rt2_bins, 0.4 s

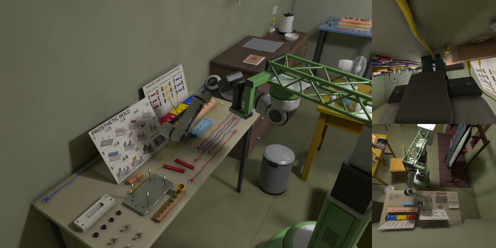R 792 200 26, 19 -73 -66, 97 26 0, 11. Base. Camera -275 1103 1086, 63 -53 -57, -65 -76 -1

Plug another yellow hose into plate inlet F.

0 128 105 167 181 139 128 255 128 128 128
